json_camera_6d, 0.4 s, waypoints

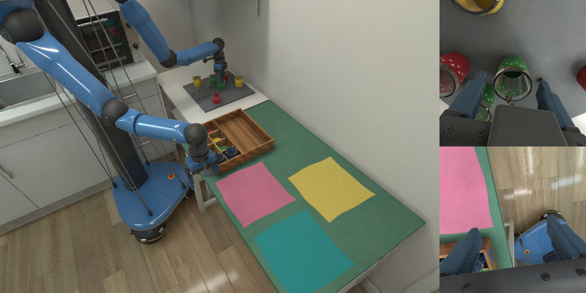R -60 119 952, 7 70 71, -86 40 -31, 94. L 6 -429 1601, 7 70 71, -27 70 -66, 76. Base. Camera 920, -7 -70 -71
{"right": {"position": [-0.060, 0.119, 0.952], "rotation": [0.507, 0.592, -0.626, -0.859, 0.403, -0.315], "gripper": 0.094}, "left": {"position": [0.006, -0.429, 1.601], "rotation": [0.961, 0.147, -0.236, -0.269, 0.698, -0.663], "gripper": 0.076}, "base": [0.000, 0.000, 0.000]}

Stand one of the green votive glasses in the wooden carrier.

{"right": {"position": [-0.060, 0.119, 0.952], "rotation": [0.498, 0.597, -0.629, -0.865, 0.397, -0.308], "gripper": 0.094}, "left": {"position": [0.006, -0.425, 1.605], "rotation": [0.962, 0.143, -0.231, -0.263, 0.704, -0.660], "gripper": 0.071}, "base": [0.000, 0.000, 0.000]}
